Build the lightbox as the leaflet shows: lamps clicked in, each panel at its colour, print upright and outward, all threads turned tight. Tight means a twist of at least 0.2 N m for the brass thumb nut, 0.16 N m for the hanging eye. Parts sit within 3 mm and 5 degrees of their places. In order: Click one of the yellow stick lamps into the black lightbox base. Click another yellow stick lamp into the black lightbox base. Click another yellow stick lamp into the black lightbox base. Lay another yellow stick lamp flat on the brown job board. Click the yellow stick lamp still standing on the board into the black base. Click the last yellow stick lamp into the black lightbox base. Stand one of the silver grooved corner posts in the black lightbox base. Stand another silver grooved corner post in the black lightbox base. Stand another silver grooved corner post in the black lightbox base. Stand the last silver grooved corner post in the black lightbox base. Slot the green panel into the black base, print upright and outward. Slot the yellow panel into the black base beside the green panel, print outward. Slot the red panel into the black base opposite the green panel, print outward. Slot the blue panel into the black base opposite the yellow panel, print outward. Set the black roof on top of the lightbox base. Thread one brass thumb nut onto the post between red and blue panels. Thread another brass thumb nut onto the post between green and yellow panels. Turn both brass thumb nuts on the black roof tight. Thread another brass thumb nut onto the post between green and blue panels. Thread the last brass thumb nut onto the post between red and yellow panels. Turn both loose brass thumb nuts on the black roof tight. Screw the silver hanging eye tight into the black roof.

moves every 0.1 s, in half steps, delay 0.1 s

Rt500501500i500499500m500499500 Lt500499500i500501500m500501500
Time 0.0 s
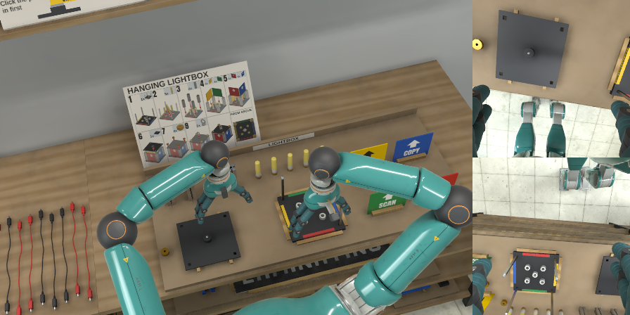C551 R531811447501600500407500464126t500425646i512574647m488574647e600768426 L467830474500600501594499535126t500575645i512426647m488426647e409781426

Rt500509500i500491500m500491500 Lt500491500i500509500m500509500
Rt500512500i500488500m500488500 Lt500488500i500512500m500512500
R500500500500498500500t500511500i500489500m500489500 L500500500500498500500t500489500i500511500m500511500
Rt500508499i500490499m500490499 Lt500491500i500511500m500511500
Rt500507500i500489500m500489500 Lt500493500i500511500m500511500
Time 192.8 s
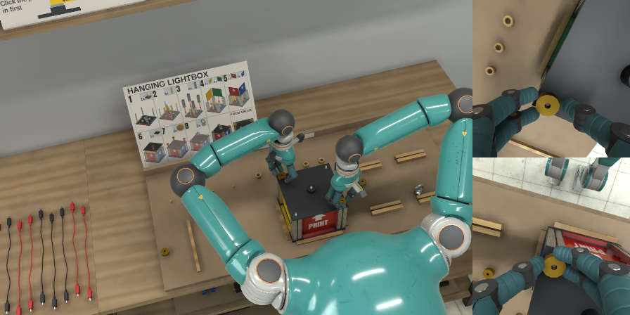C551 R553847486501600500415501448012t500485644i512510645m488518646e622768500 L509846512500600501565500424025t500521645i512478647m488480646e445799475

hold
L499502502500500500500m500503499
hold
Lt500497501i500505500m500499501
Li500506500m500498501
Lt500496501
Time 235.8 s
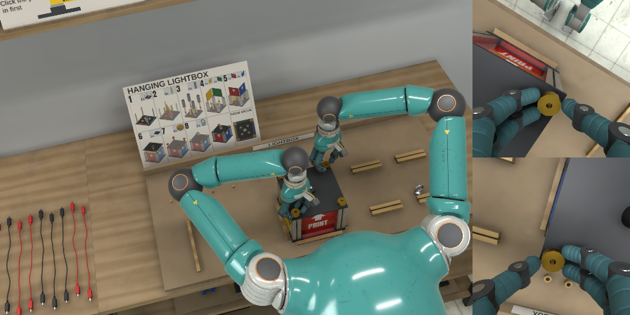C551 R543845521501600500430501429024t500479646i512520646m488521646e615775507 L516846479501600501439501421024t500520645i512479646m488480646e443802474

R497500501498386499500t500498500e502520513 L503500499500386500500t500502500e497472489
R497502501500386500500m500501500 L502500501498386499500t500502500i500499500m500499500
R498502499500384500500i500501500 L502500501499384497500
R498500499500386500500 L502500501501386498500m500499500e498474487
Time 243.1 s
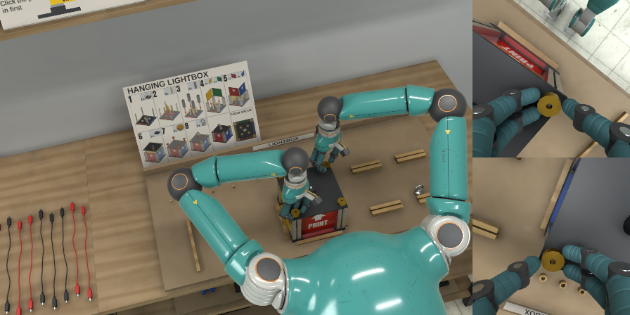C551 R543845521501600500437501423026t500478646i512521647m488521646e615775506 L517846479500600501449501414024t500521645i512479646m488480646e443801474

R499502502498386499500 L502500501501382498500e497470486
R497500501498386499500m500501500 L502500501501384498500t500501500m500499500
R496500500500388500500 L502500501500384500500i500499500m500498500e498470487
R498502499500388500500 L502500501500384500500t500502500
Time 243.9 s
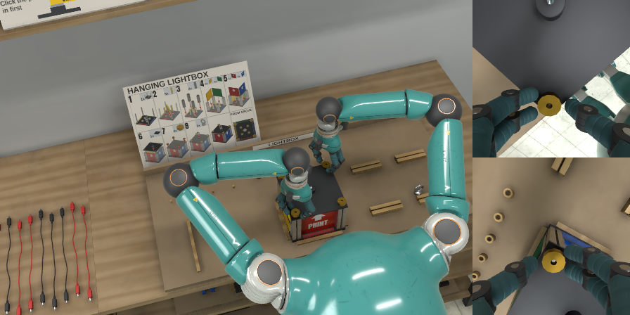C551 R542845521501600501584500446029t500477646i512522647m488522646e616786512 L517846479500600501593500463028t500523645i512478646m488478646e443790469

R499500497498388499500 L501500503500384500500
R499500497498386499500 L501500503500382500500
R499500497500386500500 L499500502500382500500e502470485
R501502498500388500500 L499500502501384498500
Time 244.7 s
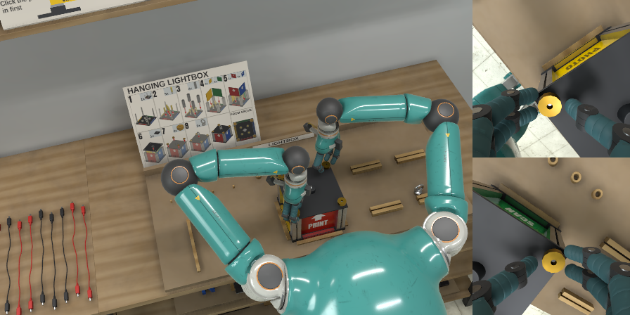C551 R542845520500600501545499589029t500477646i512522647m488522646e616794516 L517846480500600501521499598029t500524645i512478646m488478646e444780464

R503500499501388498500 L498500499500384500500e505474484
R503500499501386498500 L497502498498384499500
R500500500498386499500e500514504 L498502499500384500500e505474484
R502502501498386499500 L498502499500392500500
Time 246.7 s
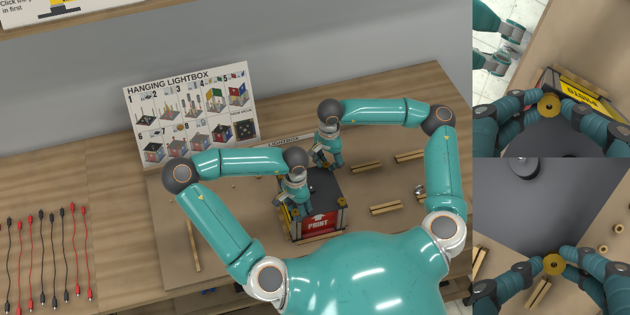C551 R543846520501600500441500581016t500484644i512516646m488517646e616799517 L517847480501600501454500589016t500517644i512484646m488483646e445777461

R498498499502608501500m500492498 L502500501500616500500t500492497i500507498m500507498e495520513
R497498501501610503500 L500500500500618500500
R497498501499610502500i500493498 L501500498502616501500t500491497m500508498
R499498502500610500500t500508497i500494498m500494498e500480493 L501500498502618501500t500490496i500508497m500509497e499522513
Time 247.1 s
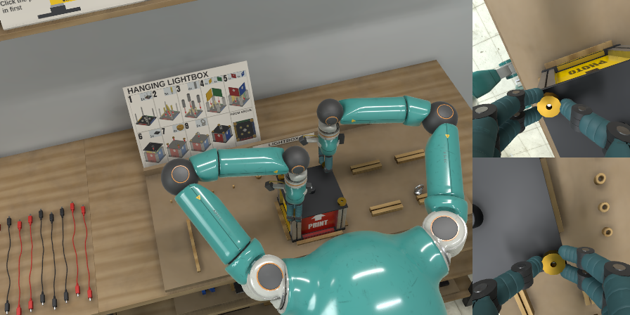C551 R543846520501600501518499598016t500484645i512516646m488517646e616796516 L517847480500600501537499593016t500517644i512484646m488484646e444782465

R499498502500610500500t500507498i500495498m500495498 L501500498500618500500t500489496
R499498502502610501500t500506498i500496498m500496498 L501500498500618500500t500490496i500507498
R499500502502610501500t500505498e500480493 L501500498500616500500m500507497e497524512
R499498502500610500500i500497499m500497499 L501500498500618500500
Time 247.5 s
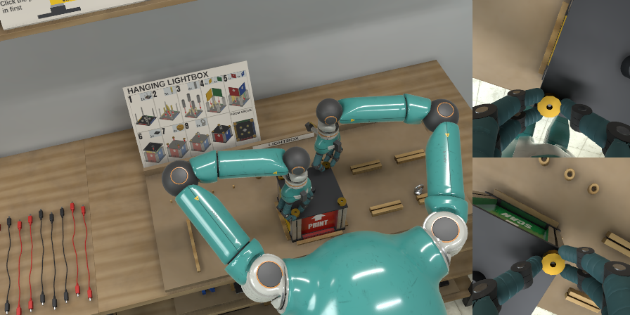C551 R542846520501600501584499554016t500483645i512516646m488517646e616792515 L517847479501600501595499531016t500517644i512484646m488484646e443787467

R499498502500608500500 L501500498500618500500t500491497m500507498e498522511
R499500502500610500500t500506498m500496499 L500500500500618500500t500492497i500506498m500506498
R501498503502610501500e499476490 L498500499502616501500t500491497m500507498
R501498503502610501500 L498500499500616500500
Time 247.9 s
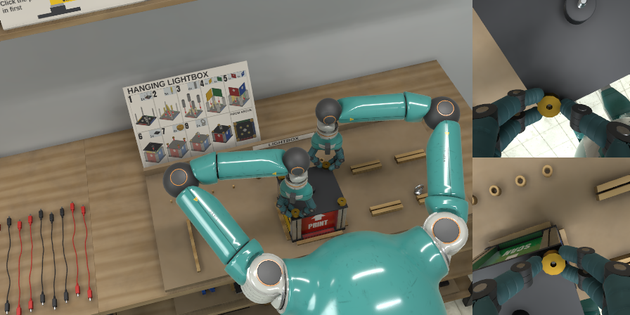C551 R542846521501600501597499477016t500483645i512516646m488517646e616788513 L517847479501600501586500448016t500517645i512484646m488484646e443792470

R502500501500610500500 L498500499500616500500t500492497i500505498m500506498e501524510
R502500501500610500500 L498500499500608500500t500491497i500506498m500507498
R502498501500608500500 L498500499500594500500t500492497i500505498m500506498
R502498501502600501500e500476488 L500500500500556500500t500494498i500504499m500505499
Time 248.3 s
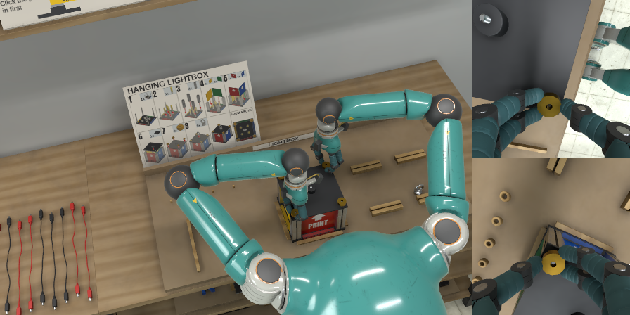C551 R542846521502600500551500414016t500483645i512516646m488517646e616784512 L517847479501600501524501403016t500517645i512484646m488484646e442798472

R502500501502588501500 L500500500500522500500t500495498m500504499
R500498500500552500500 Li500503499
R500498500500518500500
hold
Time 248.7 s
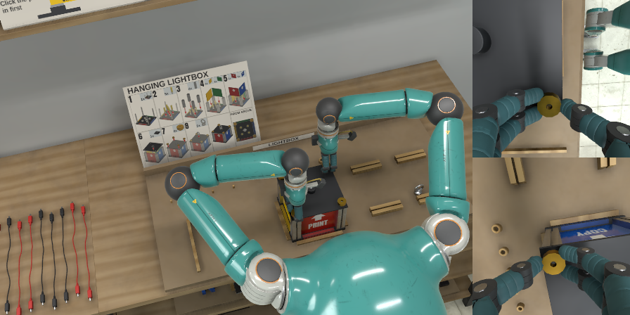C551 R543846521502600500511500401016t500483645i512516646m488517646e615781510 L517847479501600501514501401017t500517645i512484646m488483646e442799472

Rt500504499
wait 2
R500500500500504500500t500511496i500492497m500492497 L500500500500504500500t500490496i500507497m500508497
R500500500500512500500t500519491i500486494m500485494 L500500500500510500500t500485494i500512496m500512495
R500498500500524500500t500523488i500482492m500482492 L500500500500524500500
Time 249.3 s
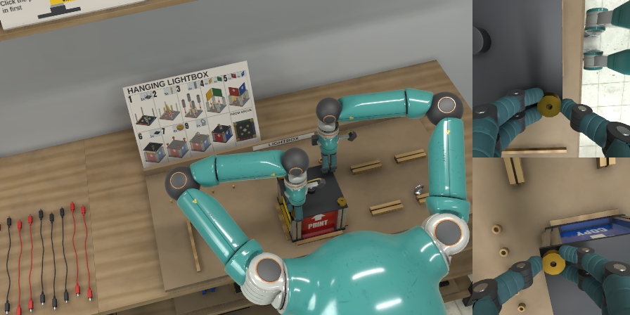C551 R543846521502600501509501400016t500484645i512516646m488517646e615781510 L517847479501600501512501401016t500517644i512484646m488484646e442799472

R500498500499536502500 L500498500500536500500t500484494i500512496m500512496e503502502
R500498500499542502500t500523489i500482493m500481493 L500498500500542500500m500512496
R500498500500544500500t500522489 L500500500500544500500
R500498500500544500500 L500500500500544500500t500483492i500513495m500513495
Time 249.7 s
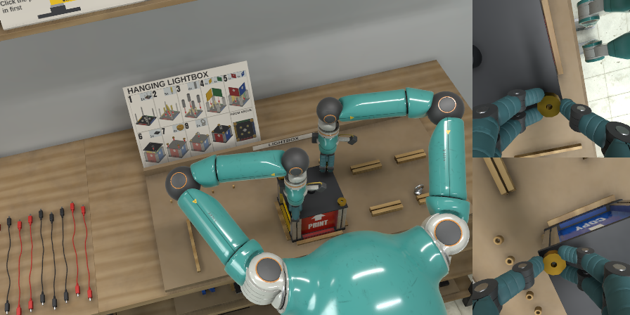C551 R543846521501600500483500402014t500485644i512515646m488516646e615780509 L517847479501600501486501401015t500516645i512484646m488484646e442801473

R500498500500544500500 L500500500500544500500t500481491i500515494m500515494
R500498500502542501500 L500500500500542500500t500479489i500517493m500517493
R500498500502542501500e496484491 L500500500500542500500t500478489m500518493e501504503
R500498500500544500500 L500500500500544500500
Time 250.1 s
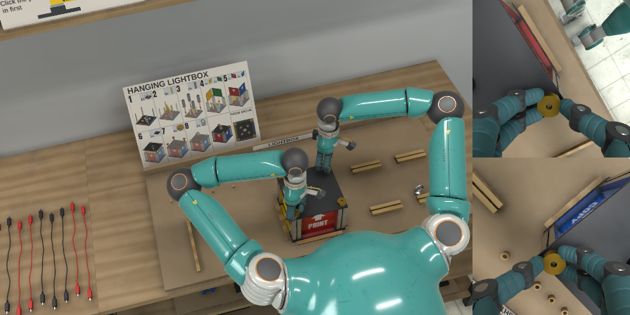C551 R543846521501600500452501412014t500485644i512515646m488516646e615778508 L517847479501600501456501410014t500516644i512484646m488484646e443803474

R500498500500544500500 L500498500500544500500
R500498500500544500500 L500498500500540500500
R500498500502544501500 L500500500500534500500
R498498499502540501500 L500500500500522500500
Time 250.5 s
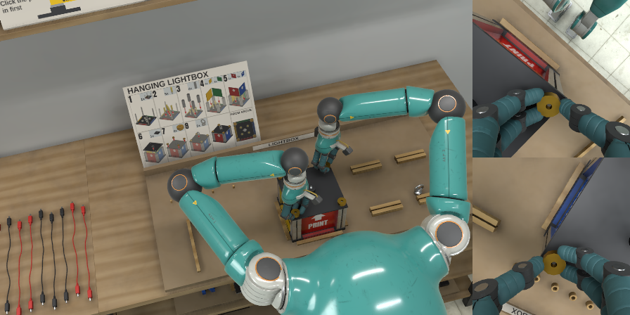C551 R543846521501600500427501432014t500485644i512514646m488516646e615776507 L516847479501600501432501427015t500516644i512484646m488485646e443805475

R499498502500534500500m500480491
R499498502500522500500
hold
hold
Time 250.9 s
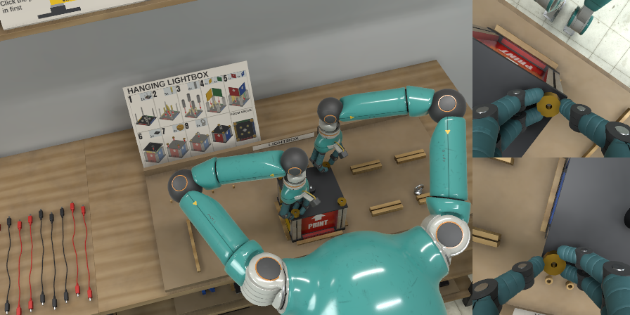C551 R543846521501600500415501448014t500485645i512514646m488516646e615775506 L516847479501600501428501431015t500516644i512484646m488485646e443805475

R499498502500518500500 L500500500500518500500
R497498501500532500500 L500500500500534500500
R497498501502536501500 L502500501500538500500e501504503
R499498502502532501500 L503500499500534500500i500520492m500516493
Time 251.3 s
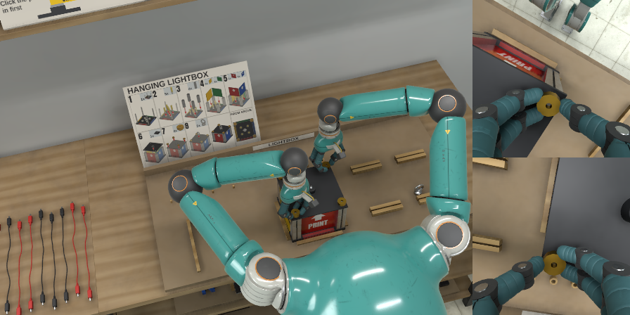C551 R543846520501600500408501460014t500485645i512514646m488516646e614774506 L516847479501600501418501442014t500516644i512483646m488486646e443806475

R499498502500522500500 L502498497500522500500
R499498502500510500500 Lm500512494
hold
hold
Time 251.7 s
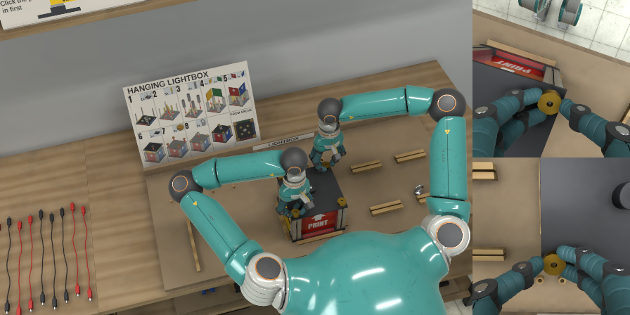C551 R543846520501600500404501471014t500484645i512514646m488517646e614773506 L516847480501600501412502453014t500516644i512483646m488488645e443807475

R498496503502496501500t500512495i500492497m500489496
R498496503502490501500t500499500i500499500m500499500
R499496502500488500500t500499500i500501500m500502500
R499494502500486500500t500498500i500503500m500503500
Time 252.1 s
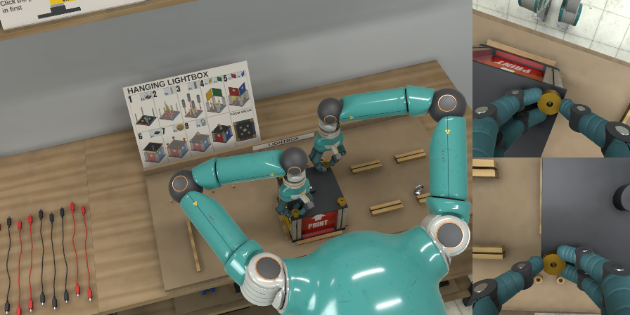C551 R543846520501600500406501466016t500483645i512515646m488517647e614774506 L516847480501600501412502453014t500516644i512483646m488488645e443807475

R499496502500472500500t500497500i500504500m500504500 Li500521491m500512495
R501498503500452500500t500496500i500505500m500504500e502506504
R502502501500428500500t500496500i500505500
R500502500500412500500i500505500
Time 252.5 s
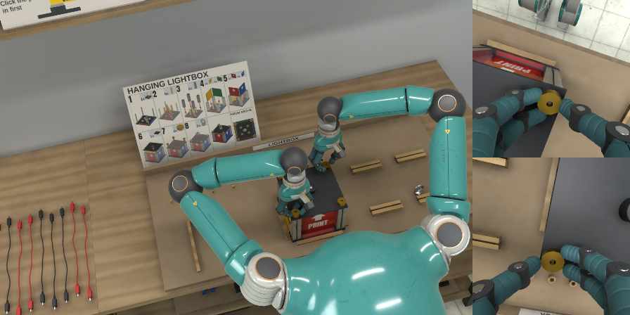C551 R543846521501600500418501442025t500479645i512520647m488521647e615775507 L516847480501600501412502453014t500516644i512483646m488488645e443807475

R500504500501410498500i500502500
R500502500501424498500
R501502498500454500500
R499500497
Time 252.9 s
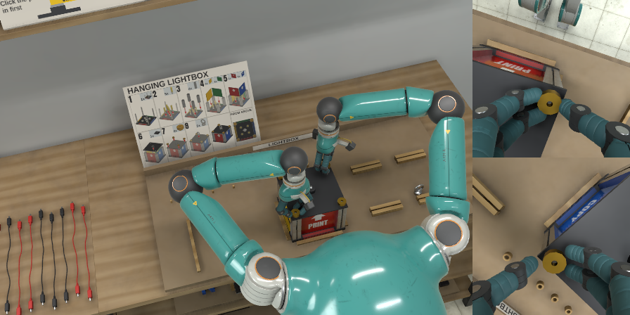C551 R543846521501600500465501406029t500477645i512523647m488522647e616779509 L516847480501600501412502453014t500516644i512483646m488488645e443807475

R501500498500498500500
hold
Rt500504500i500496500m500496500
R500498500500500500500i500495500m500495500
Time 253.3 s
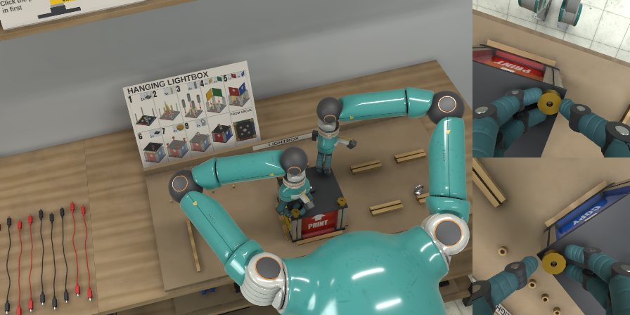C551 R543846521501600500468501405028t500477645i512522647m488522647e616779509 L516847480501600501412502453014t500516644i512483646m488488645e443807475

Rt500504500i500495500
Rt500504500i500495500m500495500
R501500498t500504500i500500499m500495500
R501500498500502500500t500504501m500499500
